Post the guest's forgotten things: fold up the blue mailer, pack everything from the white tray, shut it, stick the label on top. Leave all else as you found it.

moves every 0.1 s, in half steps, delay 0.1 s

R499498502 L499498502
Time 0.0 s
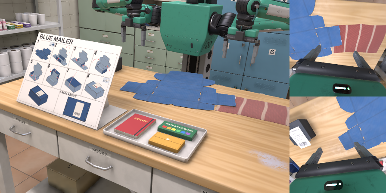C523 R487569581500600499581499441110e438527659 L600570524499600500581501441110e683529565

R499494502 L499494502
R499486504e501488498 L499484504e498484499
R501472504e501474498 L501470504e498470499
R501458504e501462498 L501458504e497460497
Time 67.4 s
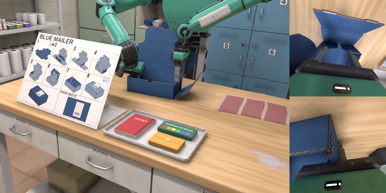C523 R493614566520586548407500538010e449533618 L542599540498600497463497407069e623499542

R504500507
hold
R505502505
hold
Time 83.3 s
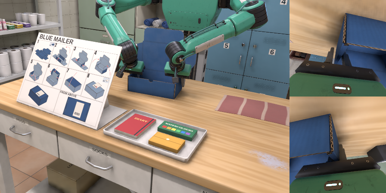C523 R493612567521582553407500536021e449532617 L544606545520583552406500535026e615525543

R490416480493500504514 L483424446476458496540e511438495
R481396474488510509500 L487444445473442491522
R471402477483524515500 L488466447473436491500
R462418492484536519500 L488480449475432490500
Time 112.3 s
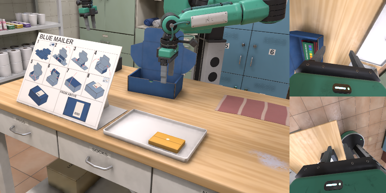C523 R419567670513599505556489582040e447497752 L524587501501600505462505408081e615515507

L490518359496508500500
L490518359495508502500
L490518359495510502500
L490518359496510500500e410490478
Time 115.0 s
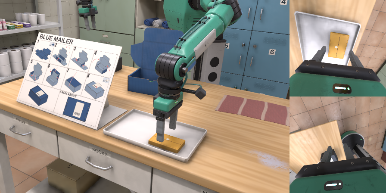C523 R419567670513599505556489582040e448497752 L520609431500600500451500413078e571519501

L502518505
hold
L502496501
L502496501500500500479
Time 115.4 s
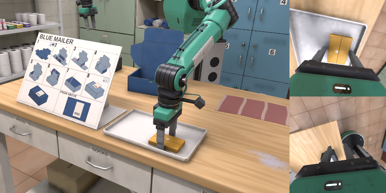C523 R419568670513599505556489582040e448497752 L520615431500600500451500413078e570522501

hold
hold
hold
hold
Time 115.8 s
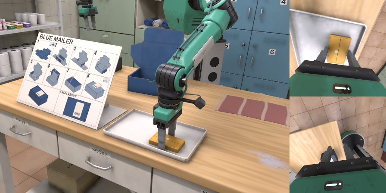C523 R419568670513599505556489582040e448497752 L520615431500600500451500413062e569523501

hold
L501468503
L500436504e519464498
L502398510
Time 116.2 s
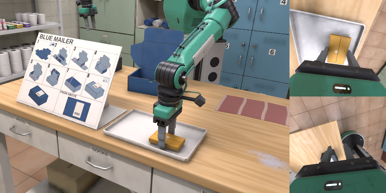C523 R419568670513599505556489582040e448497752 L520612431500600500451500413061e570522501

L502380523
L502394559500496500500
L501424597500494500500
L503458624500494500500
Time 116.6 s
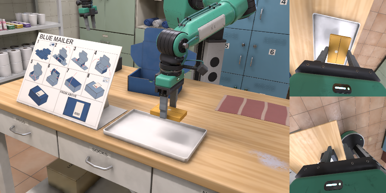C523 R419568670513599505556489582040e448496752 L520590439500600500453500412061e584512501

L503484638500494500500
L501496641502494501500
L501498641502494501500
L503498642503494499500
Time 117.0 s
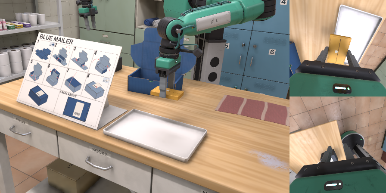C523 R419567670513599505556489582040e448496752 L521587467500600499457499410061e604513504

L503498642503494499500e533510514
L503498642502494501500e523510512
L502500644502494501500e515506505
L500500640503494499500e499502502
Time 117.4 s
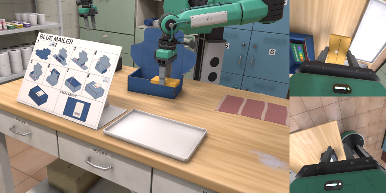C523 R419567670513599505556489582040e448497752 L522586497500600499461499408061e613515507

L495504640503494499500
L488506641
L486510640
L481512638
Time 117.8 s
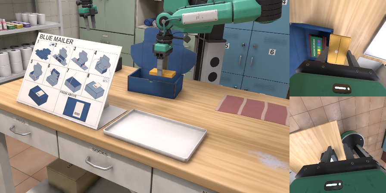C523 R419567670513599505556489582040e447497752 L520588525500600499464499407061e611515506

L481512624
L486510596
L491506563
L497502532
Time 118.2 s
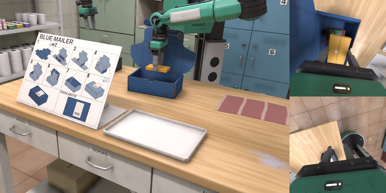C523 R419568670513599505556489582040e447497752 L517590548500600499464499407061e595512502

hold
hold
hold
hold
hold
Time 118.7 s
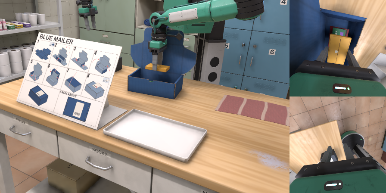C523 R419567670513599505556489582040e448496752 L517590550500600500464500407061e592512501

L500500500
hold
hold
L501498503
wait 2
L503514504e490496497
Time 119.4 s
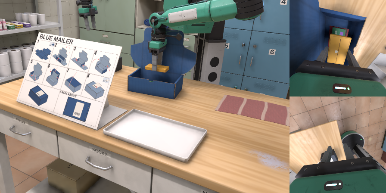C523 R419568670513599505556489582040e447496752 L516591550500600500464500407061e592512501

L503532504e484498496
L503552504e476504495
L503562504e470508497
L502556505e470508497
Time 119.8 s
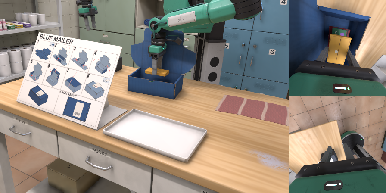C523 R419568670513599505556489582040e447496752 L516597551500600500464500407061e589512501

L502542505e478504496
L503526504
L502516501500498500514
hold
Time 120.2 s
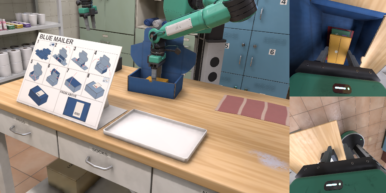C523 R419568670513599505556489582040e447496752 L516607551500600500464500407061e584514501

hold
L501498503
hold
hold
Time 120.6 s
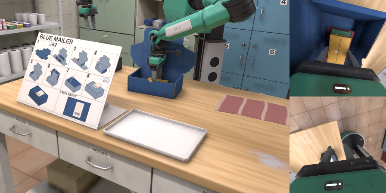C523 R419568670513599505556489582040e447496752 L516609551500600500465500406066e584514501

hold
hold
L502470501
L501440498500500500475
L502422492
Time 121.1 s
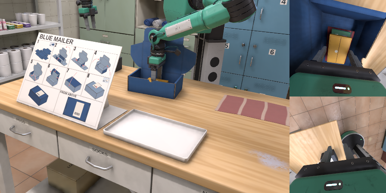C523 R419568670513599505556489582040e447496752 L516607551500600500465500407075e585514501

L503418481
L504426464
L506442452
L506460456
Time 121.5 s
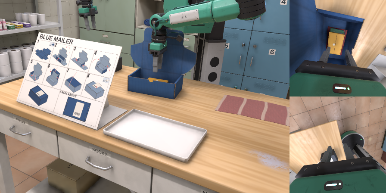C523 R419567670513599505556489582040e447496752 L517590547500600500464500407050e595512502

L505476471
L502488487
hold
L502498501
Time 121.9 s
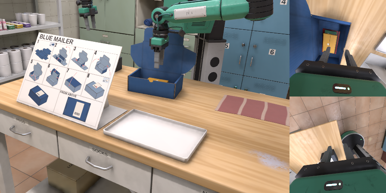C523 R419567670513599505556489582040e447496752 L518585540500600500465500407050e601513503

hold
hold
L501498503
hold
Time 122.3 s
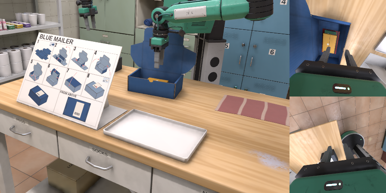C523 R419568670513599505556489582040e447496752 L518585539500600500465500407050e602513503

B500499505
B501499515
B501498527
B502496536
B502495546
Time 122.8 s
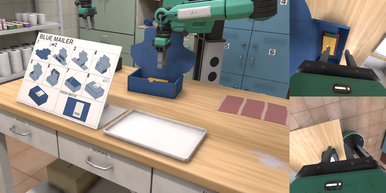C523 R418568664513599505552489585040e444496747 L522584538500600500468500405050e608513505

B502495555
B503494564
B503493569
B504493575
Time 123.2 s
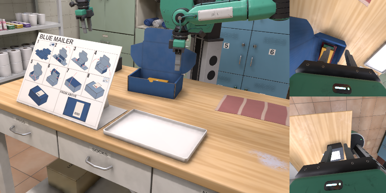C523 R419568641512599507538489592040e431496727 L541584533500600500484500401050e631513513

B504492579
B504492580
B503492582
B504493581
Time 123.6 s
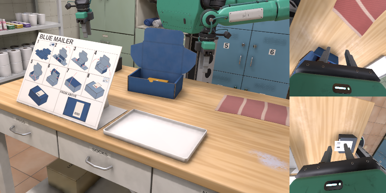C523 R426568608510599510516489598040e418496695 L570585530500600500507500400050e661513532

B504493578
B503493572
B503493568
B503494563
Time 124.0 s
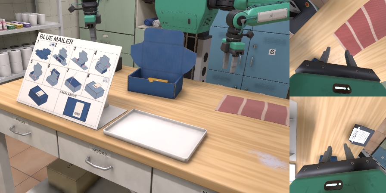C523 R440568578507599512494489599040e413496660 L598585535500600500529500404050e687513557

B503495554
B502496544
B501496534
B501497525
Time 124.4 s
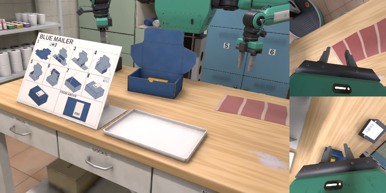C523 R455567559505599513478489597040e414496635 L618585542500600500544500410050e701513578

B501499513
hold
hold
hold
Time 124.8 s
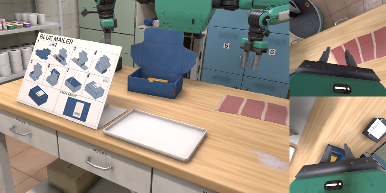C523 R459567554505599513473489596040e416496628 L623585545500600500548500413050e705513585

hold
R507494513498508500510 L478486503500508500500
R516488525497516503500 L455472503498520500500
R524480537493524504500 L429456503498530500500
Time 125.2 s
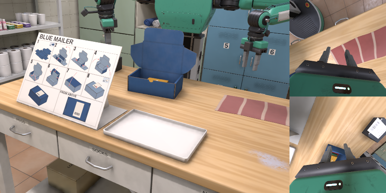C523 R460567554505599513475489596048e415496629 L621584545500600500547500412050e704512583

R532476548491530504500 L410444504498538499500
R536474553491534504500 L398438503496542499500
R538478552491534504500 L398438503496542501500e426458411
R540482552491534504500 L398440505498542500500e415452414
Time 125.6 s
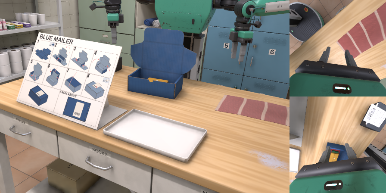C523 R467563563503600506496494600050e413493635 L604573545500600498522498402050e693507567

R544486553493532504500 L399444506498544500500e408456420
R546494553493530504500 L395456516498544500500e405464425
R549502550492526502500 L391472525498542500500e394466427
R548510546494522501500 L396492536498536500500e389474435
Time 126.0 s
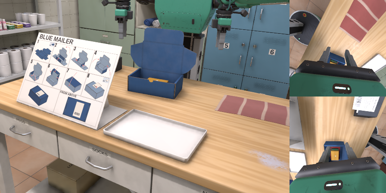C523 R476560573500600499520501598050e412489639 L582562547500600497490497401050e674498551

R543512541496518501500 L408508543498530500500e400486446
R535508533496514501500 L431512538499522502500e419498462
R524504521498510500500 L457508525499514502500e449500478
L483502513499508502500
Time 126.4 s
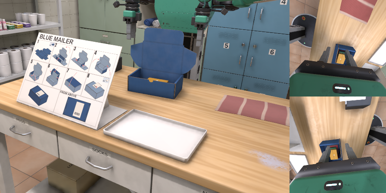C523 R485563582499600495533505594050e413488637 L562562555499600495468495405050e653494539

R505500505
L500500502500500500500
hold
hold
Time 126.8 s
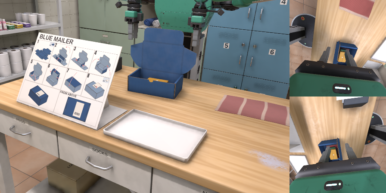C523 R487563583499600495535505594050e413488637 L560563556498600495465495407050e650494538

hold
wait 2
L502498501
L504498501
hold
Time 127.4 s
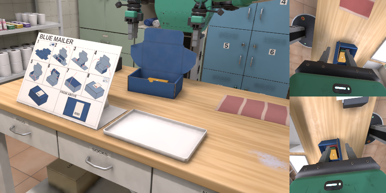C523 R486563583499600495535505594050e413488637 L560563556498600495465495407050e650494538

hold
hold
R502530501499500502490 L500528500500500500490
R504558499 L498558499
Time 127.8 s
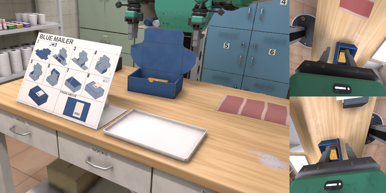C523 R486563582499600495535505594050e413488637 L560563556498600495465494407050e650494538

R504564499 L500566498500502500500
R502556500e489588490 L500558498
R502546501498502500500e480620503 L500544500
R499526504e491586504 L499522502
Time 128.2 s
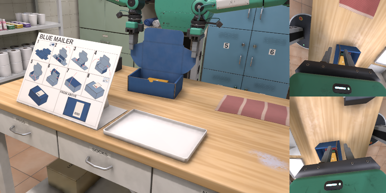C523 R487577582498600495535505594040e412498633 L560577555499600495464495407040e649501537

hold
R502498501500500500500 L502498501
R502496500500500500460 L502498501500500502460
hold
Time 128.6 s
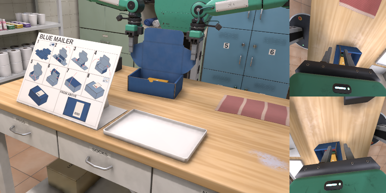C523 R487579582498600495536506593040e411509634 L560578555498600495464495407037e648503536

hold
L500498502
hold
hold
R499498496500484500500 L499498494498516499500e491492498
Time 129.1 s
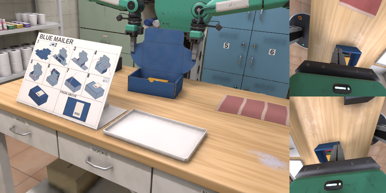C523 R487579582498600495536506593002e411509634 L560579555498600495464495407002e649503537

R497498488500468500500 L495498489498532499500
R497498480500454502500 L489498482499546496500
R498498476500444502500 L487498481499556496500
R502498473500436502500 L483498480497564497500
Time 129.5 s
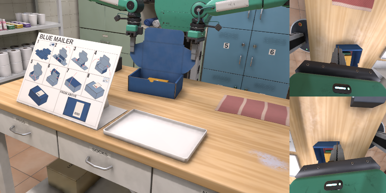C523 R486579580498600495516505599002e412508633 L558578552498600495446495416002e648502536

R503496472501434504500 L479498481497566497500
R508496473501432504500 L475498483497568497500e473488492
R512498472501432504500e516492473 L474498486497570497500
R514498474500432502500 L473498490497568497500
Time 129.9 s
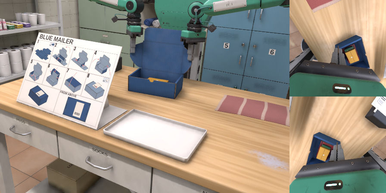C523 R487578573498600495468504595002e414508629 L554578548498600496413496451002e644501535

R518498473504432501500 L471500491499568496500
R519502475508434500500 L469502491505566495500
R519504475514438497500 L471504491509562496500
R517506477515444494500 L471506493514556497500
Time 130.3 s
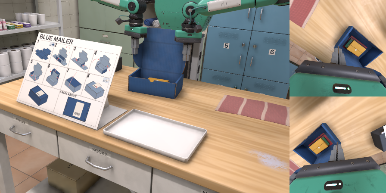C523 R490579567499600498427501569002e417507623 L547578546499600499400499497002e637501533

R516508480518452491500 L475508492517550496500
R510512481524462488500 L479512491523538494500
R503516481529472485500 L483518488529528493500
R499522480535482483500 L487522483534518489500e455530493
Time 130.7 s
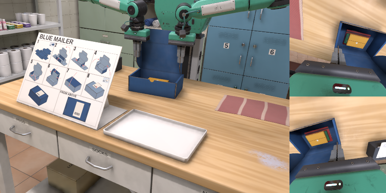C523 R493581562504599511408500539003e422510617 L542580544504599513405500533002e630505532

R497524480539490484500 L491526482538508487500
R493530481543496483500 L493530481542504486500
R494532483545500483500 L494534483543502483500
R493534487546502485500 L497536486543500481500
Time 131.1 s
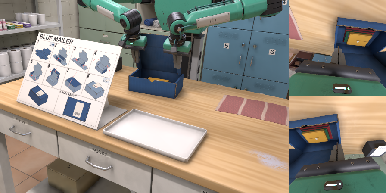C523 R492586557515591539405502532003e429518609 L539586540515590541408497540002e620513531

R493536489544502487500 L500536490541498482500e431556505
R494534493542500488500 L500536492539500482500
R497530497536500487500e565542461 L501530496534502486500
R500518500521500493500e543522475 L500518500518502491500
